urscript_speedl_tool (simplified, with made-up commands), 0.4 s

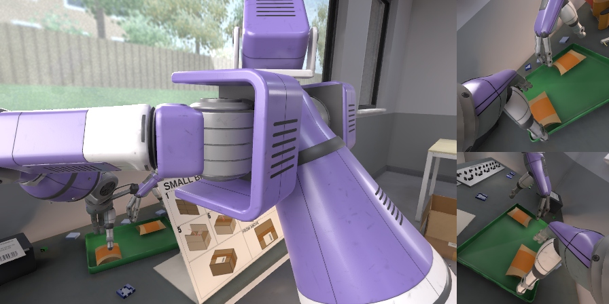R -266 407 815, 10 99 -1, -82 8 -56, 96, tips 15 -13 123, 21 105 124, 4 106 125, -12 107 122. L -341 407 663, 4 100 -7, 51 -8 -86, 96, tips 15 12 123, 21 -106 124, 4 -106 125, -13 -107 122. Base. Camera 477, 0 22 98, 100 -2 0

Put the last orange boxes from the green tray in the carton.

right: speedl(in_tool([-0.001, 0.002, 0.020, 0.00, 0.00, 0.00]), a=5)
right: rq_move(0)
right: set_thumb([0.000, 0.000, 0.000])
right: set_index([0.000, 0.000, 0.000])
right: set_middle([0.000, 0.000, 0.000])
right: set_ring([0.000, 0.000, 0.000])
left: speedl(in_tool([0.000, -0.001, 0.018, 0.00, 0.00, 0.00]), a=5)
left: rq_move(0)
left: set_thumb([0.000, 0.000, 0.000])
left: set_index([0.000, 0.000, 0.000])
left: set_middle([0.000, 0.000, 0.000])
left: set_ring([0.000, 0.000, 0.000])
set_base([0.000, 0.000, 0.000])
